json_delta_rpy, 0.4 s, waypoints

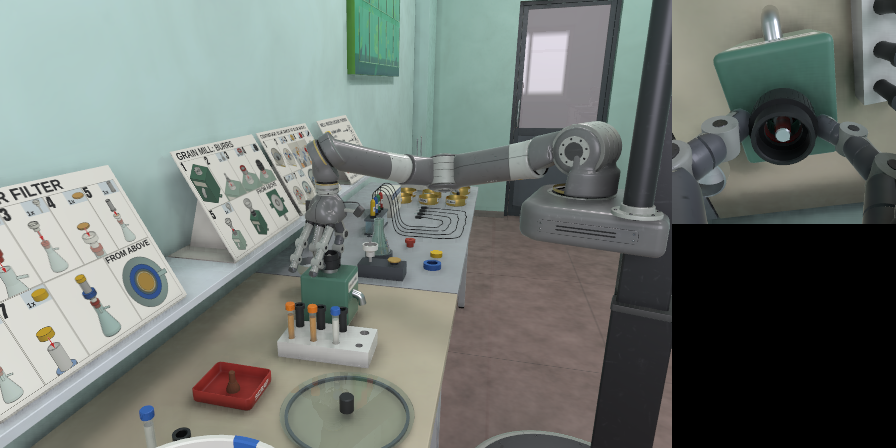R 608 269 959, 0 0 -100, -4 100 0, 51, tips 0 -39 176, 30 120 161, 0 35 177, -30 119 161. Camera -74 1260 1397, 53 -80 -28, -84 -55 -2

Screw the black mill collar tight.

{"arm": {"position": {"x": 0.1, "y": 0.0, "z": 0.8}, "rotation": {"roll": 0.2, "pitch": 0.1, "yaw": -48.9}, "grip": 0.24, "thumb": {"thumb_x": 0.0, "thumb_y": 23.0, "thumb_z": -6.0}, "index": {"index_x": 0.0, "index_y": -13.0, "index_z": 8.5}, "middle": {"middle_x": 0.0, "middle_y": -32.0, "middle_z": -10.0}, "ring": {"ring_x": 0.0, "ring_y": -12.6, "ring_z": 8.5}}}
